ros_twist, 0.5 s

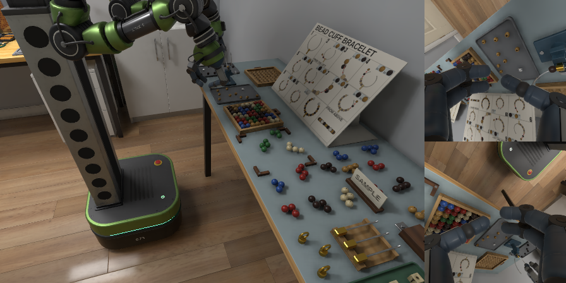R 354 -308 958, 0 26 -97, -71 68 18, 13, tips 0 -16 129, 12 14 130, -12 14 130. L 474 -51 938, 3 -50 -86, 62 69 -38, 13, tips 0 16 130, 12 -14 131, -12 -14 131. Base. Camera 186 -991 1308, 21 75 -63, 97 -26 0

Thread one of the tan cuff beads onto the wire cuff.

right_twist: {linear: {x: 0.000, y: -0.001, z: 0.000}, angular: {x: 0.00, y: 0.00, z: 0.00}}
right_gripper: {position: 0.013}
right_thumb: {thumb_x: 0.000, thumb_y: 0.000, thumb_z: 0.000}
right_index: {index_x: 0.000, index_y: 0.000, index_z: 0.000}
right_middle: {middle_x: 0.000, middle_y: 0.000, middle_z: 0.000}
left_twist: {linear: {x: -0.010, y: -0.076, z: -0.131}, angular: {x: 0.50, y: 0.19, z: 0.24}}
left_gripper: {position: 0.013}
left_thumb: {thumb_x: 0.000, thumb_y: 0.000, thumb_z: 0.000}
left_index: {index_x: 0.000, index_y: 0.000, index_z: 0.000}
left_middle: {middle_x: 0.000, middle_y: 0.000, middle_z: 0.000}
cmd_vel: {linear: {x: 0.000, y: 0.000}, angular: {z: 0.000}}
